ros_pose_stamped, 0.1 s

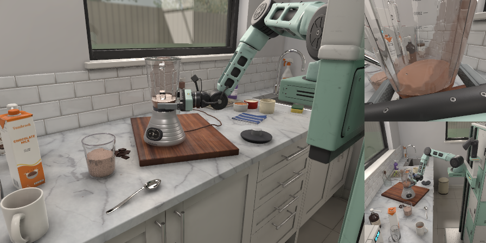R 803 -51 197, 63 78 -1, 77 -62 17, 105. Camera 23 506 422, 72 -62 -31, -65 -76 0
pose: {position: {x: 0.8026, y: -0.0506, z: 0.1967}, orientation: {x: -0.613, y: -0.358, z: -0.659, w: 0.247}}
gripper: {position: 0.1049}

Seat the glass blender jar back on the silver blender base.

pose: {position: {x: 0.8024, y: -0.0498, z: 0.1985}, orientation: {x: -0.614, y: -0.356, z: -0.658, w: 0.249}}
gripper: {position: 0.0948}
